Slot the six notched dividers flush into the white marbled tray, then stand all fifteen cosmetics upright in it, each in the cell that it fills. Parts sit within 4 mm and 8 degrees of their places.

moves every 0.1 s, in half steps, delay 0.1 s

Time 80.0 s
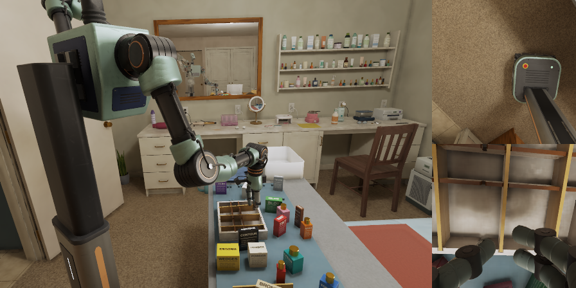C518 R541637454499600507481493598015t500483645i512516646m488516647e490567391 L400527558500600500578500438126t500575645i512426647m488426647e340430523

R537490399496480499500
R539492398496480497500
R540492396496480497500
R537494397496480499500
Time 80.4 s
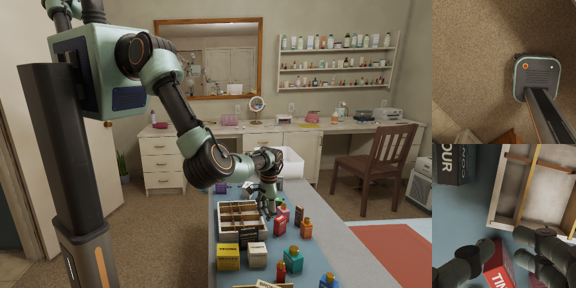C518 R548635435499600504468496595016t500483645i512516646m488516647e497558377 L400527558500600500578500438126t500575645i512426647m488426647e340430523

R537498399496480499500
R539500400496480497500
R536498405498480498500
R528498424498486500500
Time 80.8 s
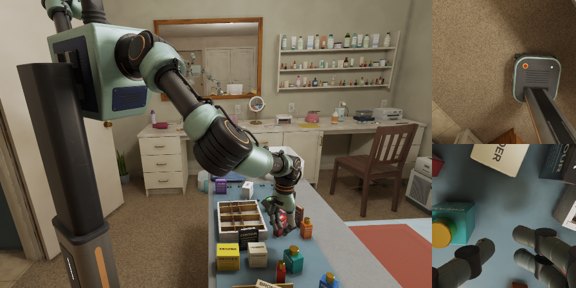C518 R556634413500600501454499589016t500483645i512516646m488516647e505543363 L400527558500600500578500438126t500575645i512426647m488426647e340430523

R519500447498490500500
R508502471
hold
hold
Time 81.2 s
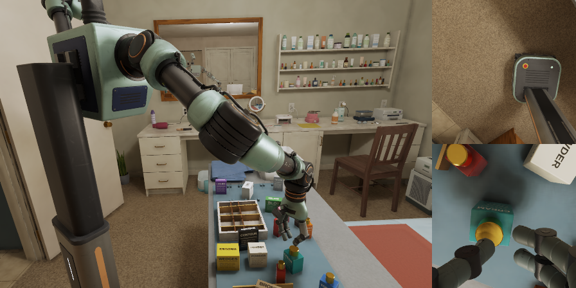C518 R560634403500600501448499586016t500483645i512516646m488516647e509534359 L400527558500600500578500438126t500575645i512426647m488426647e340430523

hold
hold
hold
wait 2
B501502497
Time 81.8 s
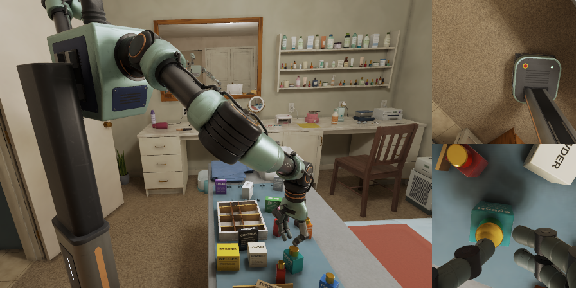C518 R560634404500600500448500586016t500483645i512516646m488516647e509534359 L400527558500600500578500438126t500575645i512426647m488426647e340430523

B505507486
R496500501 B510515472
B515523458
R496500507 B519529446
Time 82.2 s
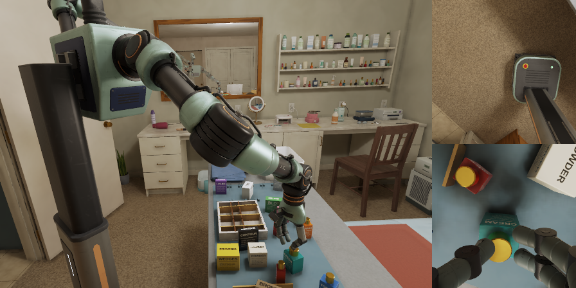C518 R555634398500600501455499589016t500483645i512516646m488516647e501534358 L407527563500600500573500432126t500575645i512426647m488426647e345430534

B524534435
B526537431
B527539427
B527538427
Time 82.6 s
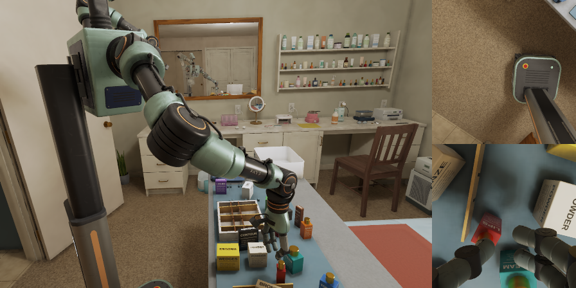C518 R541634389500600500471500596016t500483645i512516646m488516647e484534358 L425527578500600500560500420126t500575645i512426647m488426647e356430555

B525535432
B523531438
B519526449
B514520461
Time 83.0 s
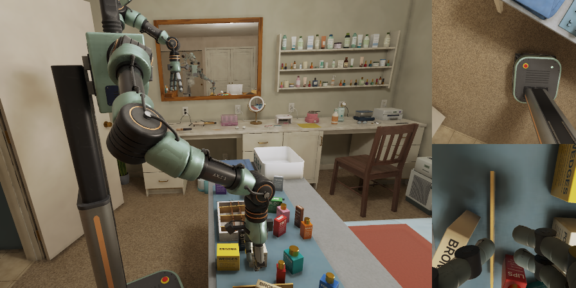C518 R525634380500600500491500600016t500483645i512516646m488516647e462534362 L449527589500600499543500410126t500575645i512426647m488426647e378430581

B508514474
B504506488
hold
hold
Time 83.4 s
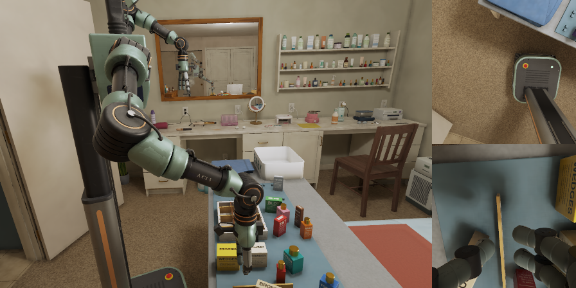C518 R520634378500600500497500600016t500483645i512516646m488516647e453534364 L457527591500600499537500407126t500575645i512426647m488426647e388430590

hold
hold
hold
hold
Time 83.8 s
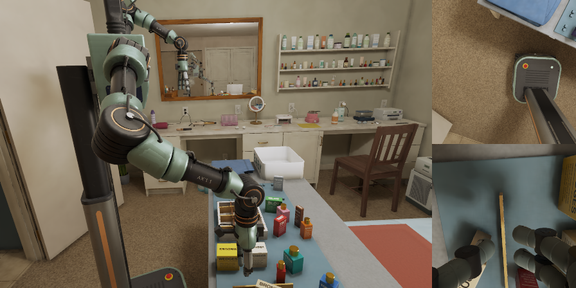C518 R520634377500600501497499600016t500483645i512516646m488516647e454534364 L457527590500600500537500407126t500575645i512426647m488426647e388430590

hold
hold
hold
R502500513t500503500i500497500m500496500
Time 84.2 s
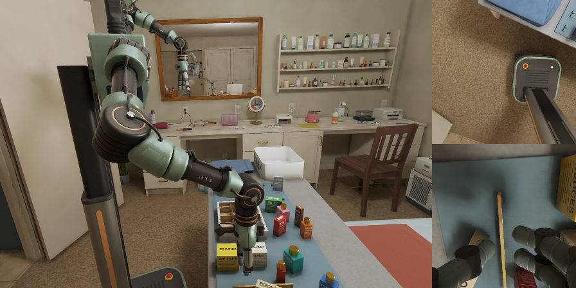C518 R520634378500600500497500600016t500483645i512516646m488516647e453534364 L457527591500600500537500407126t500575645i512426647m488426647e388430590

R504498529t500505500i500495500m500494500
R509496557
R512496580t500503499i500498499m500497499
R514498599t500510496i500492497m500492497
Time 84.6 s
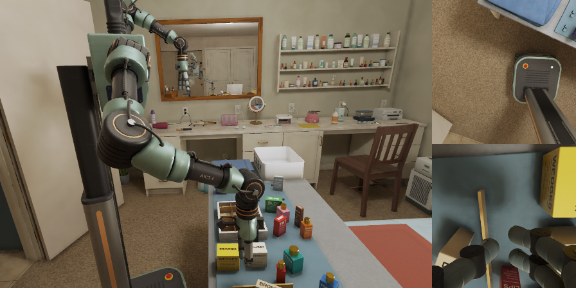C518 R522633389500600500497500600006t500488645i512511646m488511647e453541369 L458527591500600500537500407126t500575645i512426647m488426647e388430590

R518498604t500503499i500498499m500497499
R517498606t500506498i500495499m500494498
R517500608t500496503i500502502m500503502
R517500608t500496502
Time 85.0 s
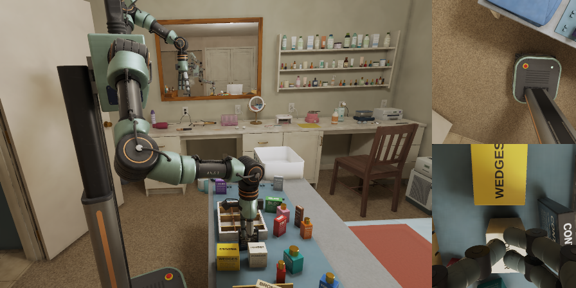C518 R526633409500600500497500600000t500494643i512507645m488506645e453554380 L457527591500600500537500407126t500575645i512426647m488426647e388430590

R517502608
R518502604m500502500
R517504608i500501500
R517506608
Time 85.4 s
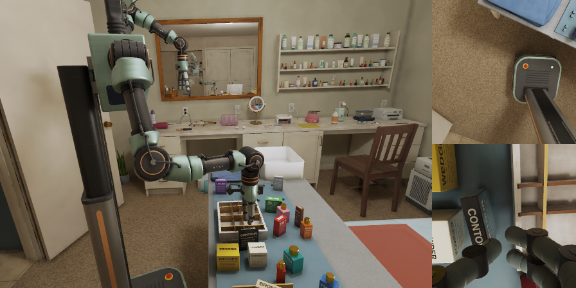C518 R530633432500600500498500600003t500489645i512509647m488509647e455567401 L457527591500600500537500407126t500575645i512426647m488426647e388430590

R517508606
R517512606
R517516606
R516522599
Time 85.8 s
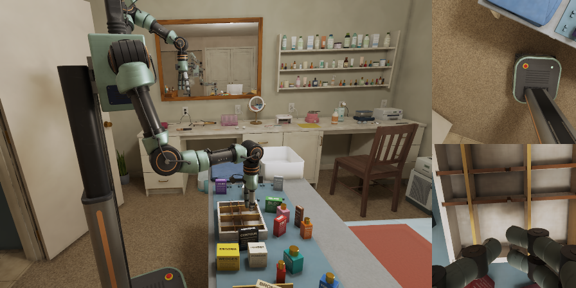C518 R534635455500600500498500600004t500489645i512510647m488510646e459572425 L457527591500600500537500407126t500575645i512426647m488426647e388430590

R516528593
R511532568
R506530540
R501520516
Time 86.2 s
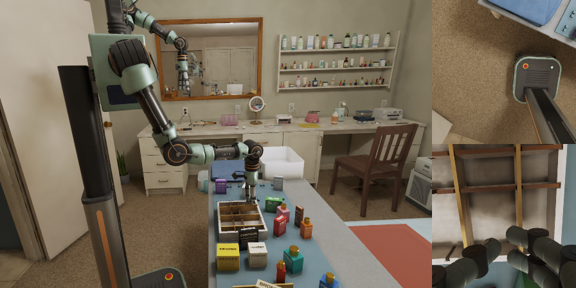C518 R538641473500600500498500600004t500489645i512510647m488510646e464570442 L457527591500600500537500407126t500575645i512426647m488426647e388430590

hold
hold
hold
hold
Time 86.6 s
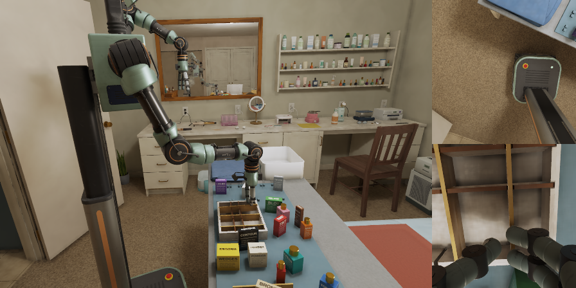C518 R538642474500600500498500600004t500489645i512510647m488510646e465570444 L457527591500600500537500407126t500575645i512426647m488426647e388430590

hold
R501502496
hold
R501500496
hold
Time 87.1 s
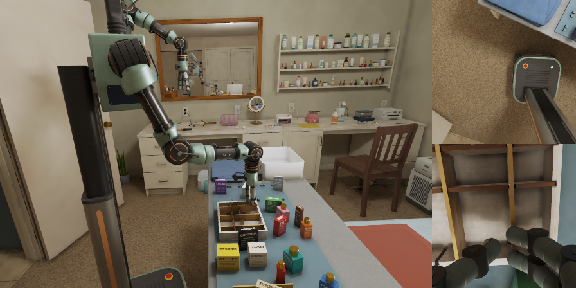C518 R538643474500600500498500600004t500489645i512510647m488510646e465570444 L457527591500600500537500407126t500575645i512426647m488426647e388430590

hold
hold
R498504500
R498508500
R500512498
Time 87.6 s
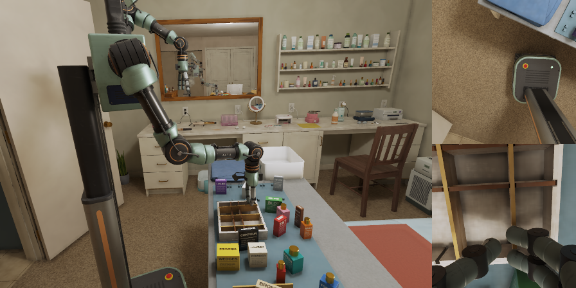C518 R538643473500600500498500600004t500489645i512510647m488510646e465570444 L457527591500600500537500407126t500575645i512426647m488426647e388430590

R500512498
R498514498
R498514500500498500500
R498512500
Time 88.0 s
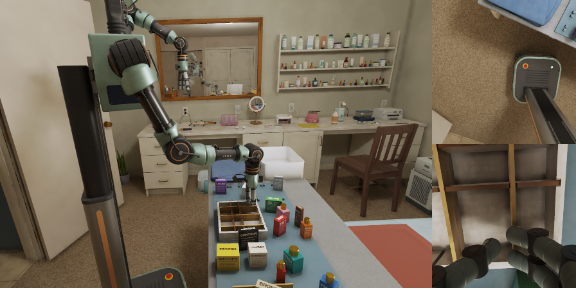C518 R539645473500600500497500600004t500489645i512510647m488510646e466569444 L457527591500600500537500407126t500575645i512426647m488426647e388430590

R498512498
R498510498
R498502498m500501501
hold
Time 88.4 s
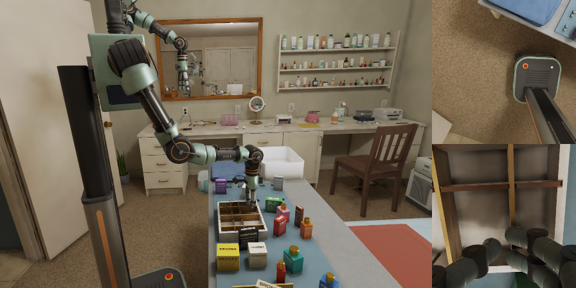C518 R539646474500600500497500600003t500489645i512509646m488509646e467569444 L457527591500600500537500407126t500575645i512426647m488426647e388430590

Ri500501501m500501501
hold
Rm500502501
hold
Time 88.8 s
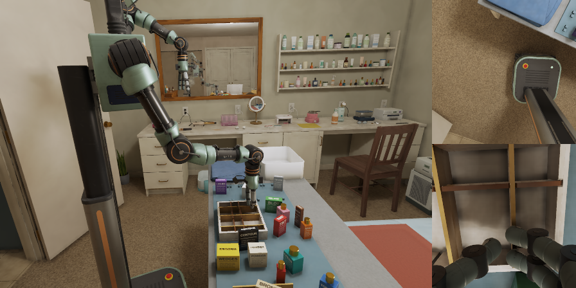C518 R539646474500600500497500600003t500489645i512510646m488509646e467569444 L457527591500600500537500407126t500575645i512426647m488426647e388430590

hold
R498494498
R496484497
R496476497500502500500
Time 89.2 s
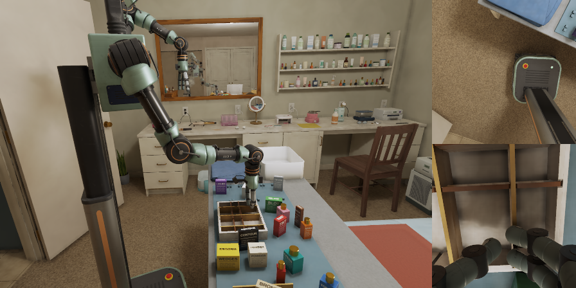C518 R539645474500600500497500600004t500489645i512510647m488510647e466569444 L457527591500600500537500407126t500575645i512426647m488426647e388430590

R498474498m500499500
R498480498
hold
hold
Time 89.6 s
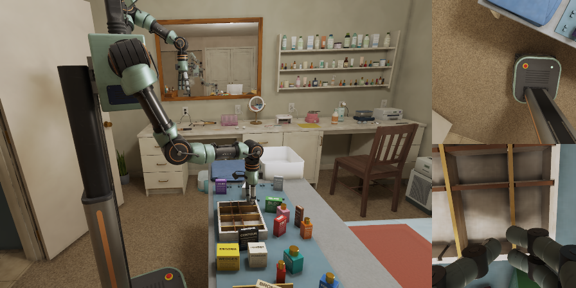C518 R538640473500600500498500600004t500489645i512510647m488510647e465570444 L457527591500600500537500407126t500575645i512426647m488426647e388430590

hold
R498492489t500494501i500506500m500506500
R497484477t500494501
R490480451t500495500
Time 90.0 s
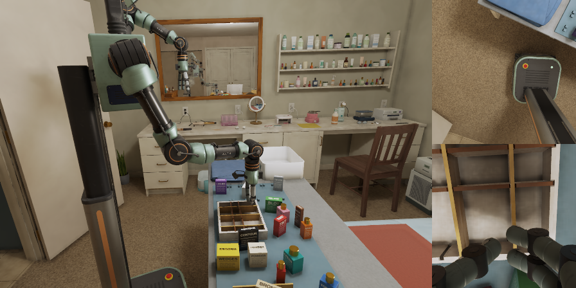C518 R538639472500600500498500600009t500486646i512512647m488512647e464571442 L457527591500600500537500407126t500575645i512426647m488426647e388430590

R485480425
R482484409
R482488398
R482492398
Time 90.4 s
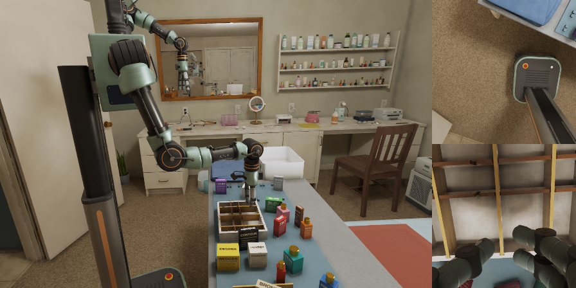C518 R535635459500600500498500600016t500483646i512516647m488516647e461572431 L457527591500600499537500407126t500575645i512426647m488426647e388430590

R481494394
R481496394
R481496394
R480498398
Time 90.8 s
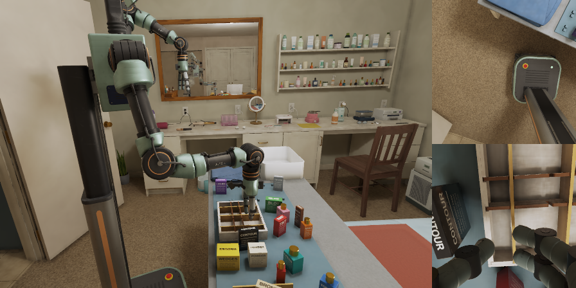C518 R531633436500600500497500600016t500483646i512516647m488516647e457569409 L457527591500600500537500407126t500575645i512426647m488426647e388430590

R480502398
R481504396
R481504396
R481508396
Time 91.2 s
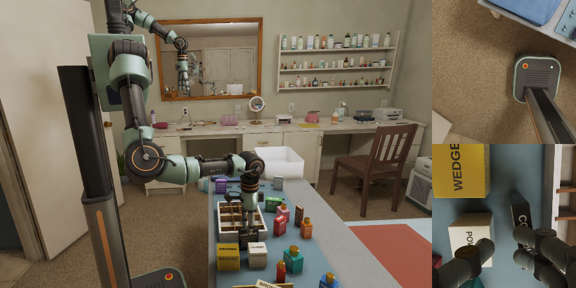C518 R527633414500600500497500600016t500483646i512516647m488516647e454559387 L457527591500600500537500407126t500575645i512426647m488426647e388430590

R480512400
R480518398
R482524400
R483532413
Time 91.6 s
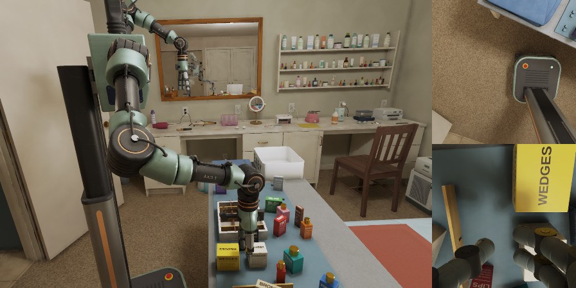C518 R523635392500600500497500600016t500483646i512516647m488516647e453546372 L457527591500600500537500407126t500575645i512426647m488426647e388430590

R485538432
R490542459
R495540483
R496524497
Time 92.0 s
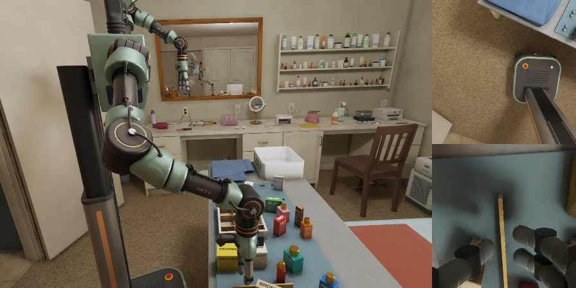C518 R520643377500600501498499600016t500483646i512516647m488516647e452544371 L457527591500600500537500407126t500575645i512426647m488426647e388430590

R498508502
hold
hold
hold
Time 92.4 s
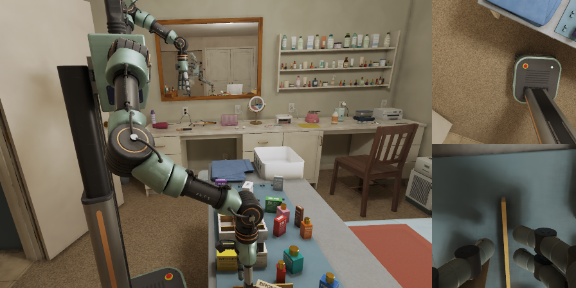C518 R520646376500600500497500600016t500483646i512516647m488516647e452547373 L457527591500600500537500407126t500575645i512426647m488426647e388430590

hold
hold
R498500502
hold
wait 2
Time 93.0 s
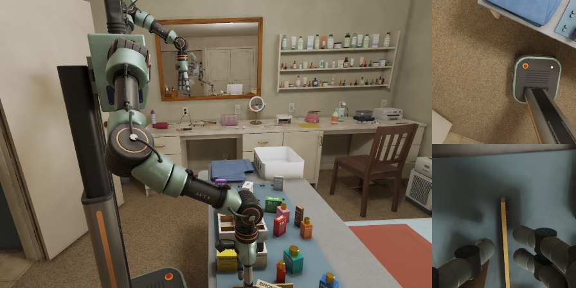C518 R520646377500600500498500600016t500483646i512516647m488516647e452547373 L457527591500600500537500407126t500575645i512426647m488426647e388430590

R498512500
R500524502t500504500i500495500m500495500
R500530502t500505500i500494500m500494500
R498528502t500505500i500494500m500494500
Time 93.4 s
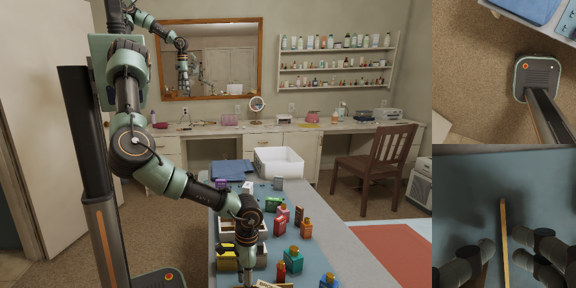C518 R520649377500600500497500600012t500485646i512514647m488514647e453549375 L457527591500600500537500407126t500575645i512426647m488426647e388430590

R498518502t500505500i500494500m500494500
R498506500t500505500i500494500m500494500
Rt500505500i500494499m500495499
Rt500506497i500495497m500494497
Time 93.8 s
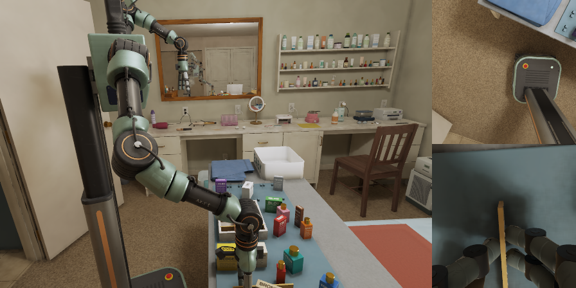C518 R520652377500600500497500600001t500490646i512508648m488508648e453551377 L457527591500600500537500407126t500575645i512426647m488426647e388430590

Rt500519489i500486492m500485492
Rt500529480i500477486m500476486
Rt500531479i500475486m500475485
R498498500i500475486m500474485
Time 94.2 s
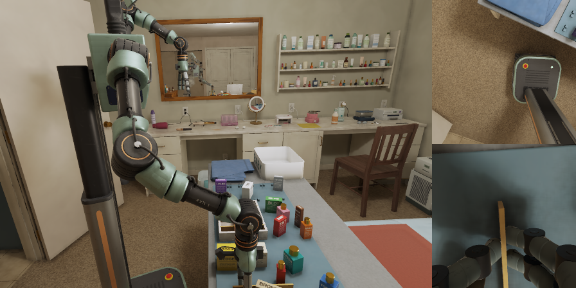C518 R520652377500600500497500600000t500492644i512507646m488507647e453551377 L457527591500600500537500407126t500575645i512426647m488426647e388430590

R498480500
R498458502
R499442506498504500500
R497436514500512500500
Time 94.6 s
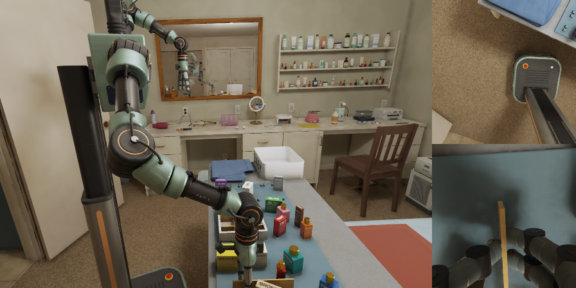C518 R520646377500600500498500600000t500492644i512507646m488507646e452548374 L458527591500600500537500407126t500575645i512426647m488426647e388430590

R496436530502524500500
R497444546502534500500
R498454559502544500500
R499464565502552502500
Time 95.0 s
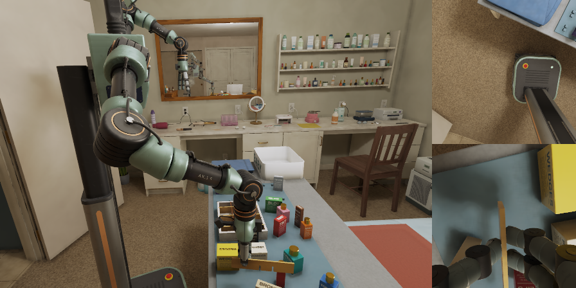C518 R520632386500600500522500597000t500492644i512507646m488507646e453536365 L457527591500600500537500407126t500575645i512426647m488426647e388430590

R502474572502558502500
R506484573502560500500
R507492573502562500500
R508498571502560500500
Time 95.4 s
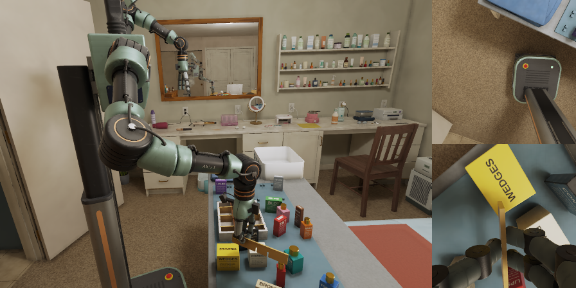C518 R521627402499600502562499578000t500492644i512507646m488507646e453544370 L457527591500600500537500407126t500575645i512426647m488426647e388430590

R510502569502560500500
R513502568502562498500
R515502566502562498500
R515500564502562498500
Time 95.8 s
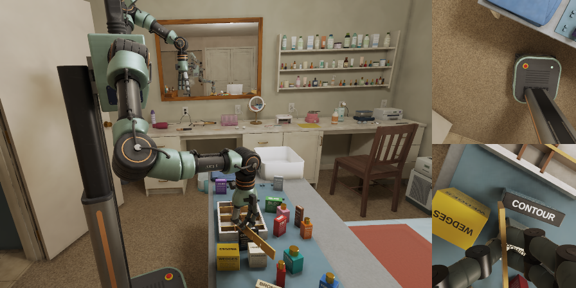C518 R524627415501600503587498549000t500492644i512507646m488506646e452553379 L457527591500600500537500407126t500575645i512426647m488426647e388430590

R517500559500560500500
R517502555500560500500
R518502553502560498500
R518502551500562498500
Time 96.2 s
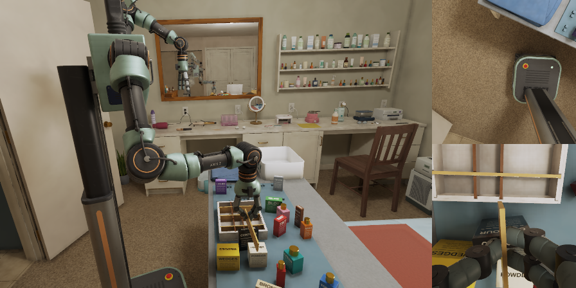C518 R528627427502600503600498505000t500492644i512507646m488507646e454563392 L457527591500600500537500407126t500575645i512426647m488426647e388430590

R517502546500560498500
R517500546500562498500
R516500540500560498500
R515502538500560498500
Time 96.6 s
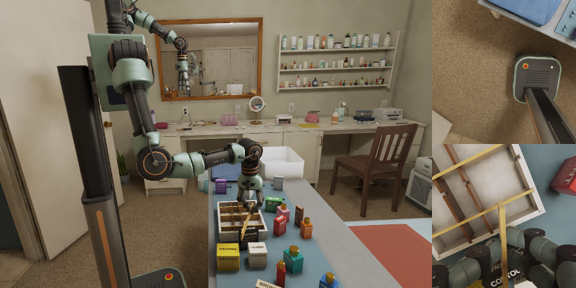C518 R533627438505600502592496460000t500492644i512507646m488507646e456568405 L457527591500600500537500407126t500575645i512426647m488426647e388430590

R513502535501560496500
R511502535501560496500
R508502532500560498500
R506506530500560498500
